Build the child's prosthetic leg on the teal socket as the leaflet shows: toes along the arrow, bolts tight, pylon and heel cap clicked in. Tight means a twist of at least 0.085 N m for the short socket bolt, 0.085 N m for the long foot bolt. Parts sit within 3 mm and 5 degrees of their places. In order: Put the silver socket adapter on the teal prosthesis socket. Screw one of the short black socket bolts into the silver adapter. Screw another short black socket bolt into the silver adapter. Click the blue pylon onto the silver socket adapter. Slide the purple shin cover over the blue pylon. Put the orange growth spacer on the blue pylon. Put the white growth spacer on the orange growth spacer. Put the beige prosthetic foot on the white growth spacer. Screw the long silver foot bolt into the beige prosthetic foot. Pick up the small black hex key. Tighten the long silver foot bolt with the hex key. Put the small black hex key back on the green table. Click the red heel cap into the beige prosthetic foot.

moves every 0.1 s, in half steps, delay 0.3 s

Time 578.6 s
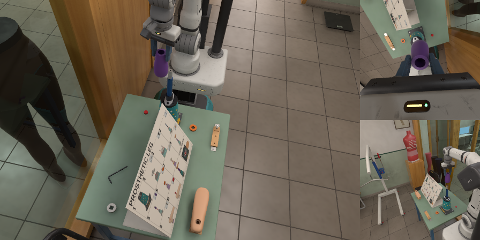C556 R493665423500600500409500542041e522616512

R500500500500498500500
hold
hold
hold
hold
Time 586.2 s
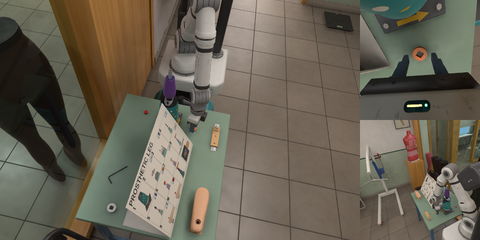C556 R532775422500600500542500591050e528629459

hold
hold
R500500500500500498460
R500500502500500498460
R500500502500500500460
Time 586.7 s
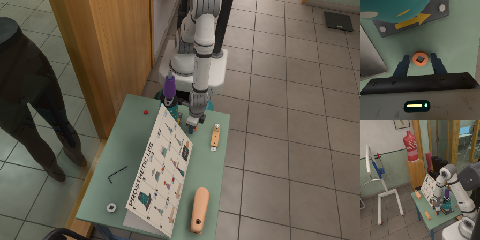C556 R531778422500600500542500591050e527632455

R500500500500500500460
R500500500500500500463
hold
hold
hold
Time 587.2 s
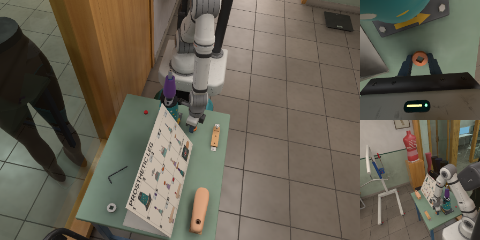C556 R531778422500600499542500591035e527632455

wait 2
R500490500
R500478500500502500500
R500452500500506500500
R498426500502510500500
R498398500500514500500
R496384501500520502500
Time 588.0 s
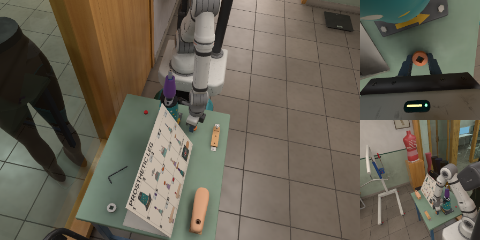C556 R531776422500600499542500591034e527630457

R494378499500524502500
R491378498502524500500
R489376498500524500500
R487376499500524500500
R485378499500524502500
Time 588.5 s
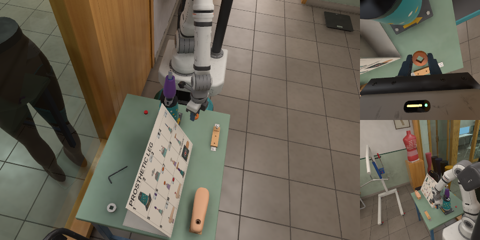C556 R530750422500600499555500583034e524619483

R479380499502526501500
R473380500502526500500
R466382502500524500500
R455388509500524500500
R444396514502524501500
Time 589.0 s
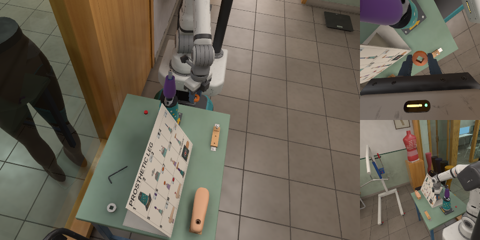C556 R527717422500600500572500569034e521616506

R430412527502524501500
R421432538500524502500
R423460546500520500500
R432484543500516500500
R454502532500510502500
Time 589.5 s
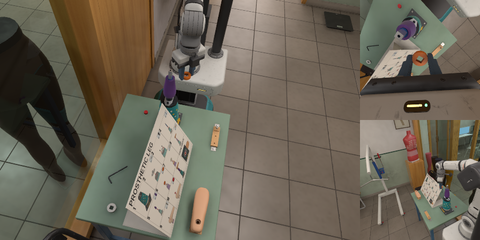C556 R513688425500600500586500552034e522616518

R476508518
R491506506
hold
R498502500
hold
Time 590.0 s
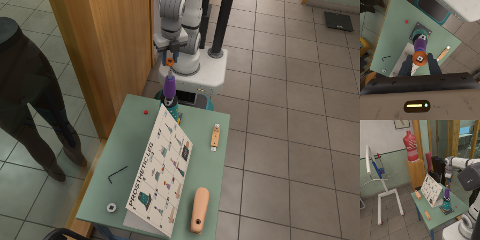C556 R499683435500600499591500541034e526617525

R500500500
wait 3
R502504493
R505508488
R508514482
R509518479
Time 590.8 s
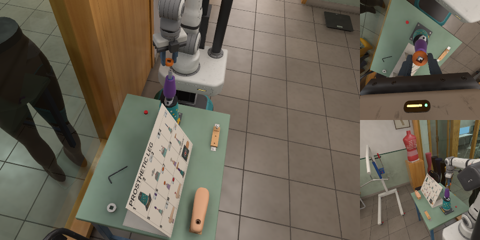C556 R498684435500600500591500541034e526617525

R506520484
R502516493
R502510500
R500506500
hold
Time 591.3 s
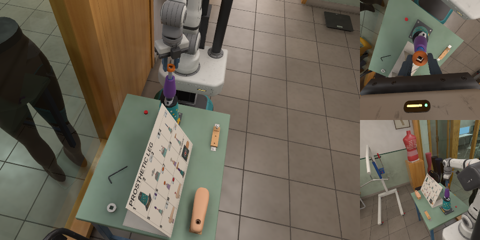C556 R500688431500600500591500541034e524617521

hold
R500500500
hold
hold
R502500500
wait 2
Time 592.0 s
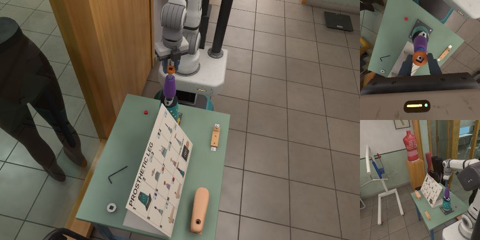C556 R500689431500600500591500541034e524617521

R500500500
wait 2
R500508500
R500518500
R500530500
R500538500
R500536500
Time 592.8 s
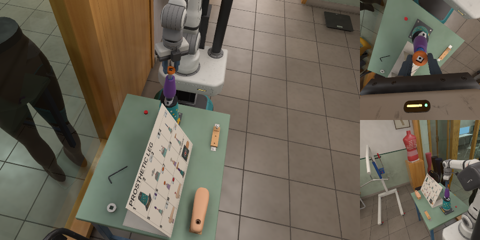C556 R500690431500600500591500541034e524616521

R500528500
R500516500
R500508500
R500504500
hold
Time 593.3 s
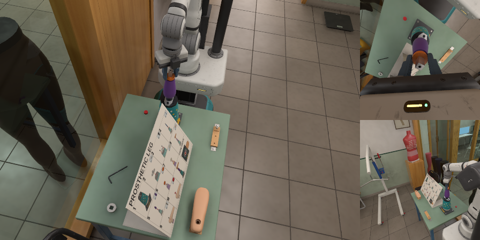C556 R500699431500600500591500541034e524616519

hold
R500502500
R500500500502500500512
hold
hold
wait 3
